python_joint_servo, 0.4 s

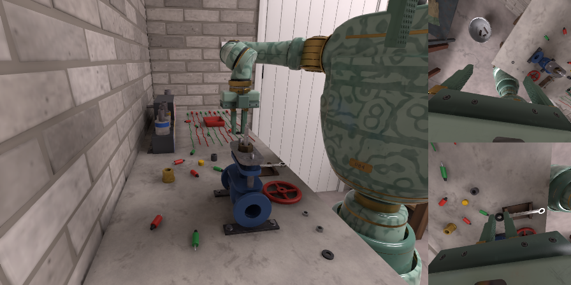R joints 108 66 -101 133 -123 102 -35, 379 -265 125, 1 0 -100, -94 34 0, 19. L joints 133 39 -99 86 162 -131 95, 513 231 356, 0 0 -100, 0 -100 0, 110. Torso joints 269. Base. Camera 771 288 334, -45 -82 -35, -88 48 0
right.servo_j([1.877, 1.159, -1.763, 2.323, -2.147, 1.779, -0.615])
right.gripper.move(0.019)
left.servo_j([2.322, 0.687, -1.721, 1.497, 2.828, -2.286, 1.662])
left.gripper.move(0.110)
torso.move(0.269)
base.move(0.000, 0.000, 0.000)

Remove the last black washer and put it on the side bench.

right.servo_j([1.659, 1.209, -1.858, 2.299, -2.318, 1.567, -0.553])
right.gripper.move(0.009)
